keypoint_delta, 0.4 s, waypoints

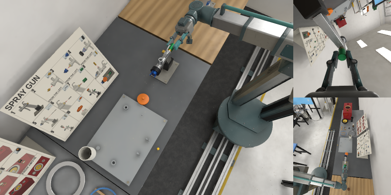R 118 692 479, -53 0 -85, 77 -42 -48, 23. Base. Camera 856, 0 95 32, 100 0 0

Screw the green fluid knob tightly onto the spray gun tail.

R498500497518491488483510510 B500500500
